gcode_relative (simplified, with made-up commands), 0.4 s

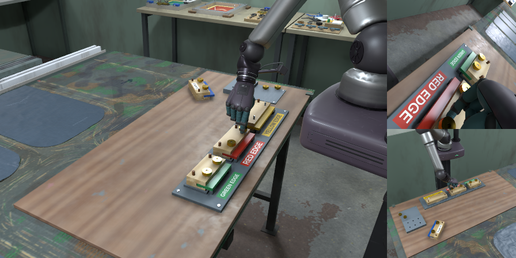R 390 -31 62, 0 0 -100, -35 94 -1, 10, tips 16 29 124, 16 63 125, 6 45 62, -10 43 56, -22 42 51. Base. Camera -96 808 602, 55 -67 -50, -77 -64 1

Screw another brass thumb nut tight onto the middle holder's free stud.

G91 G1 X1.2 Y1.5 Z-0.9 A-0.1 B0.1 C-47.2 S0.0
